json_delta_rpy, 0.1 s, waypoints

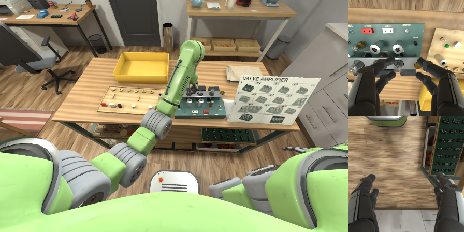R 218 -594 869, 0 0 -100, 100 3 0, 126, tips 18 -74 147, 18 74 147, -18 74 147, -18 -74 147. L 584 -50 973, 17 0 -99, -1 100 0, 46, tips 18 31 147, 18 -31 147, -18 -31 147, -18 31 147. Base. Camera 101 0 1478, 51 2 -86, 4 -100 0

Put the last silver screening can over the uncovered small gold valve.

{"right": {"position": {"x": -0.5, "y": -0.6, "z": -0.5}, "rotation": {"roll": -0.1, "pitch": 0.1, "yaw": 0.6}, "index": {"index_x": 0.0, "index_y": -0.1, "index_z": 0.0}, "middle": {"middle_x": 0.0, "middle_y": -0.1, "middle_z": 0.0}, "ring": {"ring_x": 0.0, "ring_y": 0.1, "ring_z": 0.0}}, "left": {"position": {"x": 24.9, "y": 96.5, "z": -7.8}, "rotation": {"roll": 0.6, "pitch": -0.1, "yaw": 2.5}, "thumb": {"thumb_x": 0.0, "thumb_y": 0.5, "thumb_z": 0.0}, "index": {"index_x": 0.0, "index_y": -0.1, "index_z": -0.1}, "middle": {"middle_x": 0.0, "middle_y": 0.1, "middle_z": 0.1}, "ring": {"ring_x": 0.0, "ring_y": 0.3, "ring_z": 0.1}}}
